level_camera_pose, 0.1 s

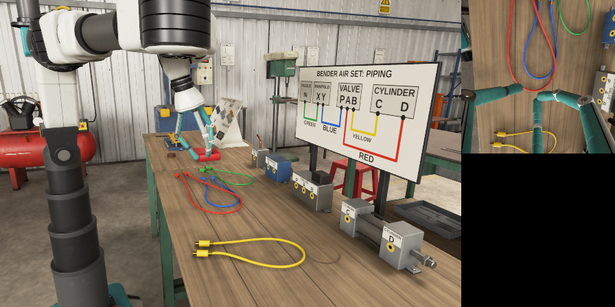R -70 236 855, 29 95 11, 95 -27 -15, 17, tips 0 -36 200, 5 1 198, -5 1 198. Camera 419, 0 27 96, 100 0 0
R483559464529595511595473485017t500500500i500500500m500500500

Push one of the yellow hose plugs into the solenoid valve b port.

R484562452530595508595470499002i496499499m504499499
